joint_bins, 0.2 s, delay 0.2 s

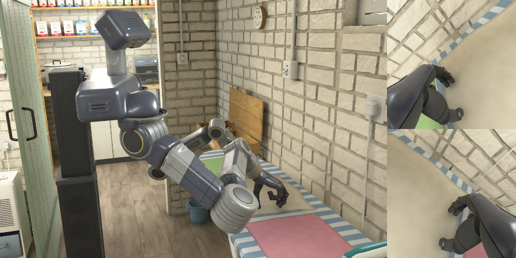R joints 40 60 -92 107 26 -82 68, 494 -108 70, 1 0 -100, 100 -5 1, 57, tips 15 11 124, 23 83 126, 7 83 125, -10 40 66, -21 39 60. L joints 27 26 -48 105 7 -87 22, 507 130 69, 1 0 -100, -100 5 -1, 56, tips 15 -13 124, 24 -85 125, 6 -83 125, -10 -40 65, -21 -39 59. Torso joints 568. Base. Camera -4 -1158 651, 22 94 -26, 97 -24 -3

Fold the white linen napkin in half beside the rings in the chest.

129 127 127 127 126 129 128 155 128 128 128 128 128 128 128 128 128 128 128 128 128 128 128 128 127 128 127 127 130 128 156 128 128 128 128 128 128 128 128 128 128 128 128 128 128 128 128 128 128 128
